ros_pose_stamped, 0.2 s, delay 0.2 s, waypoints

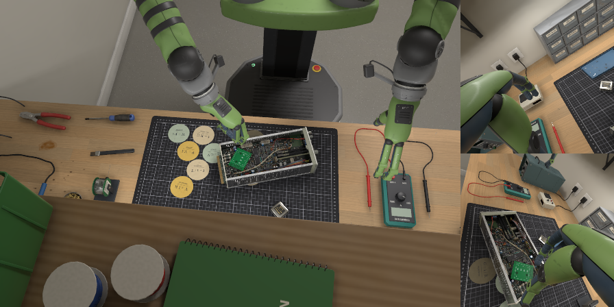R 653 -174 151, -1 -3 -100, 58 82 -3, 33, tips 15 6 146, 15 74 144, 6 34 80. L 707 195 234, 0 0 -100, -100 0 0, 118, tips 15 27 141, 23 -110 144, 6 -110 144. Camera 1134 -72 1027, -43 -9 -90, -11 99 -5
right_pose: {position: {x: 0.6534, y: -0.1736, z: 0.1513}, orientation: {x: -0.303, y: -0.953, z: 0.016, w: 0.002}}
right_gripper: {position: 0.0333}
right_thumb: {thumb_x: 0.0155, thumb_y: 0.0056, thumb_z: 0.1459}
right_index: {index_x: 0.0152, index_y: 0.0735, index_z: 0.1439}
right_middle: {middle_x: 0.0062, middle_y: 0.0341, middle_z: 0.0801}
left_pose: {position: {x: 0.7066, y: 0.1953, z: 0.2343}, orientation: {x: 0.707, y: -0.707, z: 0.000, w: 0.000}}
left_gripper: {position: 0.1181}
left_thumb: {thumb_x: 0.0151, thumb_y: 0.0275, thumb_z: 0.1409}
left_index: {index_x: 0.0231, index_y: -0.1102, index_z: 0.1438}
left_middle: {middle_x: 0.0061, middle_y: -0.1103, middle_z: 0.1437}

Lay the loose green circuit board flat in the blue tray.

right_pose: {position: {x: 0.6696, y: -0.1427, z: 0.1137}, orientation: {x: -0.191, y: -0.981, z: 0.018, w: 0.002}}
right_gripper: {position: 0.0325}
right_thumb: {thumb_x: 0.0147, thumb_y: 0.0074, thumb_z: 0.1466}
right_index: {index_x: 0.0152, index_y: 0.0744, index_z: 0.1441}
right_middle: {middle_x: 0.0062, middle_y: 0.0332, middle_z: 0.0812}
left_pose: {position: {x: 0.7063, y: 0.1955, z: 0.2342}, orientation: {x: 0.707, y: -0.707, z: 0.000, w: 0.000}}
